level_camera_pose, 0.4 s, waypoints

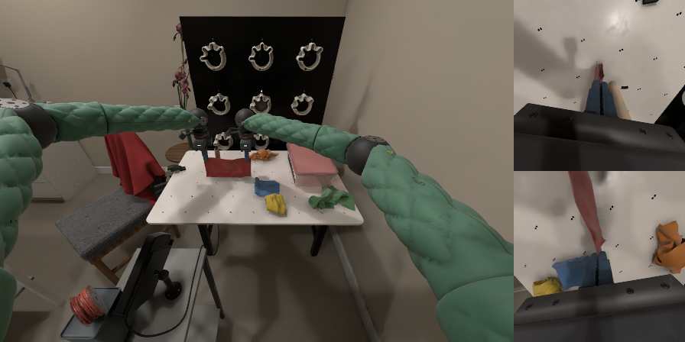R -49 514 795, 1 100 3, 0 -3 100, 2. L -259 512 796, 1 100 3, 0 -3 100, 2. Base. Head 2 36. Camera 637, 0 60 80, 100 0 0
R488628449501600503500497600002 L435628449501600503500497600002 B500500500 E500500

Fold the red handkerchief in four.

R488634442500599511500489599000 L435634442501599510500490599003
